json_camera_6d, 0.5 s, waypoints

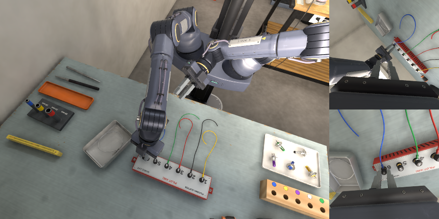R -81 181 692, -21 66 72, 83 51 -23, 15. L 58 -58 676, -64 76 -9, 62 58 52, 20. Camera 1623, 6 -49 -87
{"right": {"position": [-0.081, 0.181, 0.692], "rotation": [0.516, -0.552, 0.655, 0.832, 0.506, -0.228], "gripper": 0.015}, "left": {"position": [0.058, -0.058, 0.676], "rotation": [-0.450, -0.281, 0.848, 0.621, 0.584, 0.523], "gripper": 0.020}}

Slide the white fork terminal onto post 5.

{"right": {"position": [-0.081, 0.180, 0.690], "rotation": [0.524, -0.548, 0.652, 0.826, 0.513, -0.233], "gripper": 0.028}, "left": {"position": [0.058, -0.058, 0.676], "rotation": [-0.450, -0.281, 0.848, 0.621, 0.584, 0.523], "gripper": 0.020}}
